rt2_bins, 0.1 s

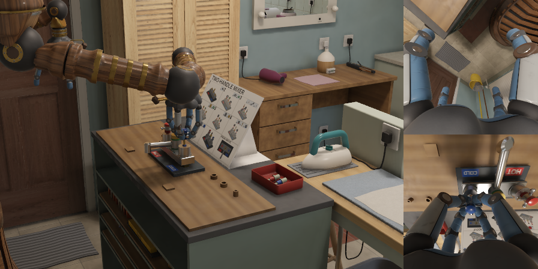R 660 -24 156, 0 0 -100, 72 70 0, 18, tips 0 -19 179, 19 0 180, 0 19 179, -19 0 179. L 342 487 283, 0 0 -100, 0 -100 0, 195, tips 0 110 179, 110 0 179, 0 -110 179, -110 0 179. Base. Camera -133 -1830 884, 40 85 -35, 90 -43 -1

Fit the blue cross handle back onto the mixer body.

0 128 128 124 128 128 128 250 128 128 128 128 128 128 128 128 128 128 128 128 128 128 128 128 128 128 0 128 128 128 128 128 128 128 128 128 128 128 128 128 128 128
